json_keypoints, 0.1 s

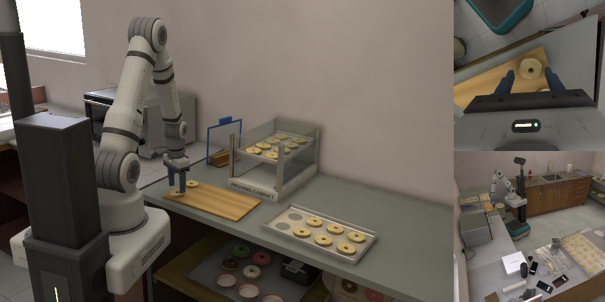R 436 5 49, 0 -1 -100, 52 85 -1, 65. Base. Camera -822 -640 719, 88 32 -35, 34 -94 2
{"arm": {"points": [436.6, 5.5, 169.4, 414.1, -31.3, 49.6, 458.7, 41.1, 49.2]}, "base": [0.0, 0.0, 0.000]}

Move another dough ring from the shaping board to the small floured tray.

{"arm": {"points": [436.5, 6.9, 155.8, 413.6, -29.6, 36.0, 458.2, 42.8, 35.6]}, "base": [-0.1, 0.0, 0.000]}
